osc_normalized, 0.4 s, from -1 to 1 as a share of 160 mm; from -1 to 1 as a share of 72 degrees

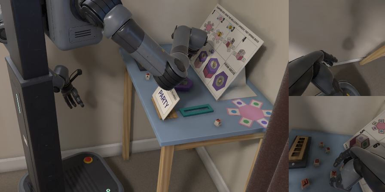R 541 -51 831, -27 20 -94, 74 67 -7, 16, tips 16 23 123, 26 69 125, 6 44 75, -13 40 67. L 168 255 527, 31 -49 -81, -7 -87 50, 96, tips 17 13 122, 29 -106 123, 6 -107 125, -18 -107 121. Camera -363 -1131 1609, 46 68 -57, 85 -53 5

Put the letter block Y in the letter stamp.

[0.025, 0.019, -0.135, 0.000, 0.000, 0.000, 0.65, 0.000, 0.000, 0.000, 0.000, 0.000, 0.000, 0.000, 0.000, 0.000, 0.000, 0.000, 0.000, 0.000, 0.000, 0.000, 0.000, 0.000, 0.000, -1.00, 0.000, 0.000, 0.000, 0.000, 0.000, 0.000, 0.000, 0.000, 0.000, 0.000, 0.000, 0.000]
